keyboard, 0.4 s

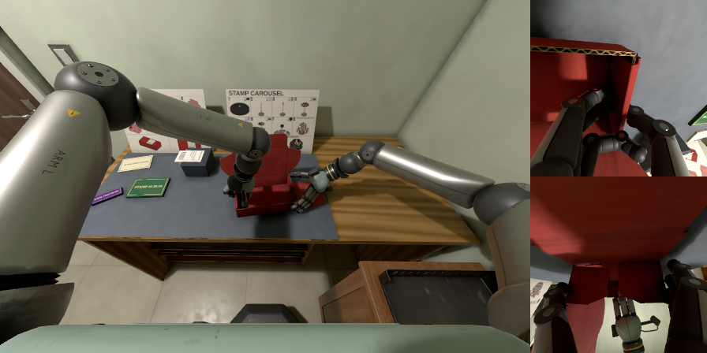R 112 564 425, -78 62 -5, 10 4 -99, 126, tips 0 -82 141, 23 76 146, 0 75 146, -23 77 145. L -113 560 405, -29 94 17, -95 -26 -18, 5, tips 0 10 143, 23 -17 151, 0 -13 144, -23 22 96. Base. Head 0 48. Camera 611, 0 74 67, 100 0 0

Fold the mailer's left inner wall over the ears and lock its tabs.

R> ring 0 1 1 L> r2 w1 x5 index 0 3 0 middle 0 -2 1 ring 0 -2 4
